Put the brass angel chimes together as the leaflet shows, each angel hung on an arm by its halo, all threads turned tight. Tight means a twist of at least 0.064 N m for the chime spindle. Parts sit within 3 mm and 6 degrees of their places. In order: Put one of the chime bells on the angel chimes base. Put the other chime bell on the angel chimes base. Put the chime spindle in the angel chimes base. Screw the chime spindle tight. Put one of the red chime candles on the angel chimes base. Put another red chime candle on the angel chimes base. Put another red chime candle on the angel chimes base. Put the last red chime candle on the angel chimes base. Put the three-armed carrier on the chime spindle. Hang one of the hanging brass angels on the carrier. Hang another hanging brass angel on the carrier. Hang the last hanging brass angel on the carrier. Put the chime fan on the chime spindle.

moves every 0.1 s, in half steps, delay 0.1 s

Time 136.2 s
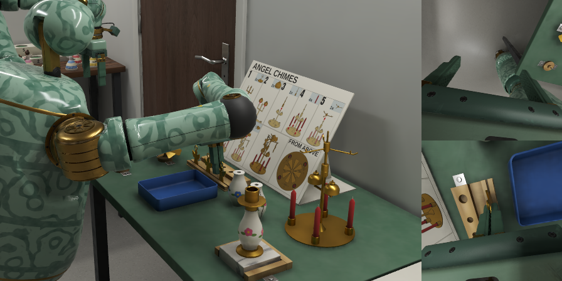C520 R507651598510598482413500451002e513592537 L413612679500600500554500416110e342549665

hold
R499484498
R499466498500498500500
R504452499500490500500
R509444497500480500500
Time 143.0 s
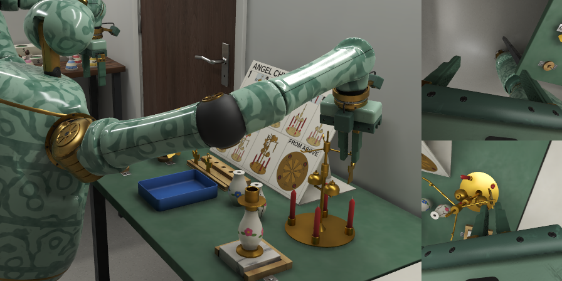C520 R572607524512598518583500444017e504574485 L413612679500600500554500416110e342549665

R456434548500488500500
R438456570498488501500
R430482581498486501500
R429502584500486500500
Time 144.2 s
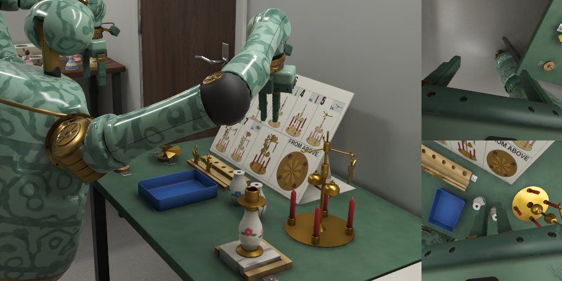C520 R532607572507598519595499469017e507571497 L413612679500600500554500416110e342549665

R432550576503486501500
R434552575503486501500
R436556575503488501500
R437558572501488502500
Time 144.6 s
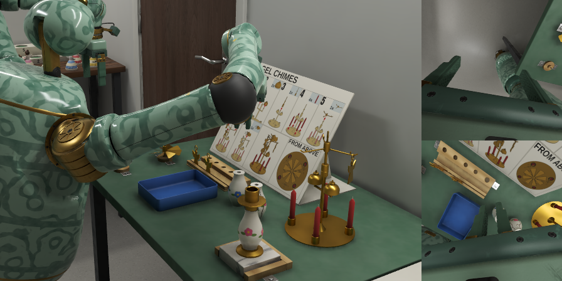C520 R518618589505598520598499479017e510574509 L413612679500600500554500416110e342549665

R443558566501488502500
R451558557503488501500
R461554544503490501500
R471546530502492499500
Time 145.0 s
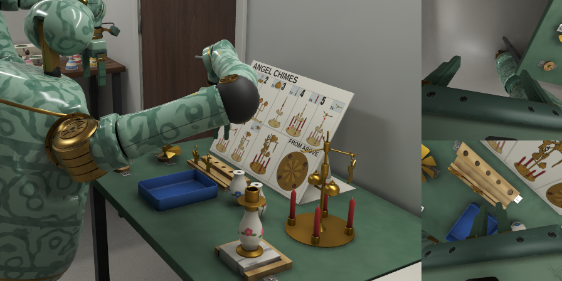C520 R508629601503598520599500486017e512578519 L413612679500600500554500416110e342549665

R483534517
R492522507
R497510503503498501500
hold
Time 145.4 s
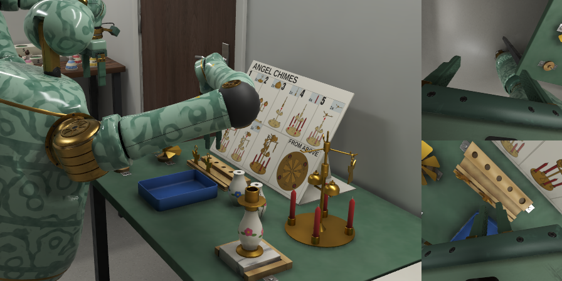C520 R504637606502598520599500490017e513582523 L413612679500600500554500416110e342549665

hold
hold
R499500498500496500500
R499502498500490500500
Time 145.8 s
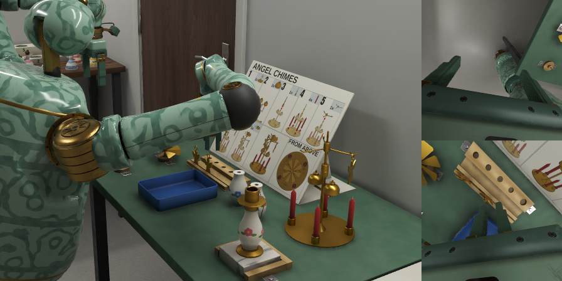C520 R504637606502598521600500491017e513582523 L413612679500600500554500416110e342549665

R498502501500484500500
R498504501500478500500
R498504501500472500500
R497506499500468500500
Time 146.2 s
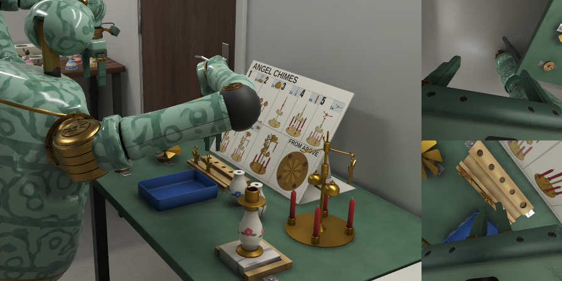C520 R503638606499598521600500505017e513583523 L413612679500600500554500416110e342549665

R497506499500466500500
R497508499500464500500
R497510499500464500500
R497514499500466500500
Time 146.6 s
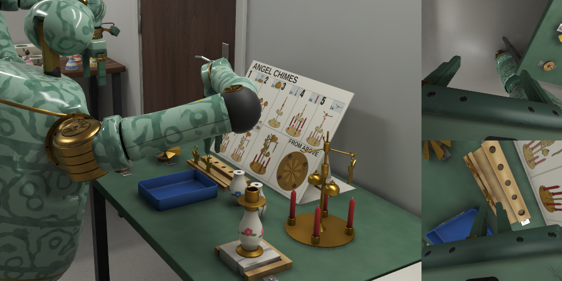C520 R503640606494598520595500531017e514585523 L413612679500600500554500416110e342549665

R497524499500472500500
R497534499500478500500
R498540501500488500500
R500538500
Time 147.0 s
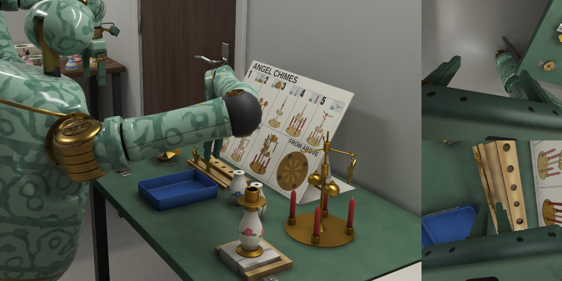C520 R503646606490598518587500549017e514588525 L413612679500600500554500416110e342549665

R499528498
R499516498
hold
hold
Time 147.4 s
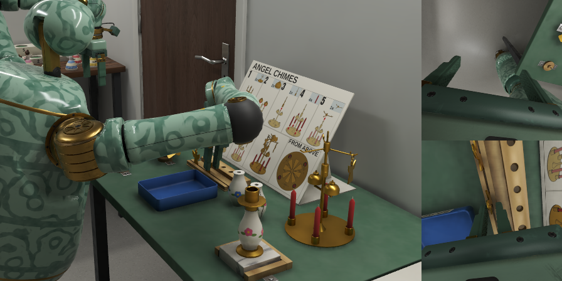C520 R503651606490598518587500549017e515591525 L413612679500600500554500416110e342549665

R498498501500500500483
hold
hold
hold
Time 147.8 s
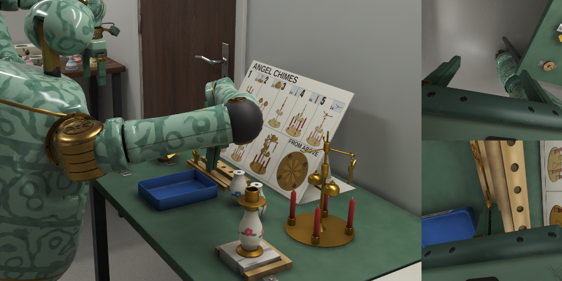C520 R503651606490598518587500549002e515591525 L413612679500600500554500416110e342549665

hold
hold
R499484498
R499466496
R500450487
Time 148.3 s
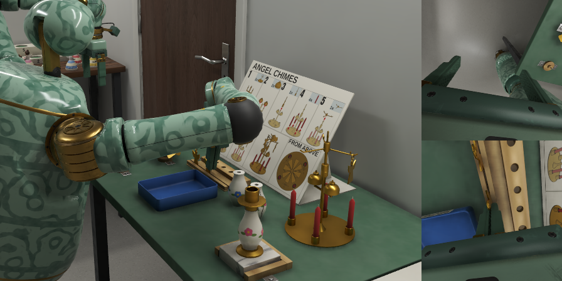C520 R503649606490598518587500549002e515589524 L413612679500600500554500416110e342549665

R501442474
R504438447500502500500
R508438424
R512442412500502500500
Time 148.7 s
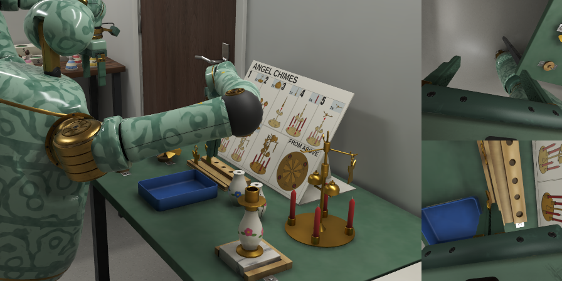C520 R503637598490598519588500548002e514583513 L413612679500600500554500416110e342549665

R519450408498502501500
R524458404498502501500
R529462404498502501500
R535464404
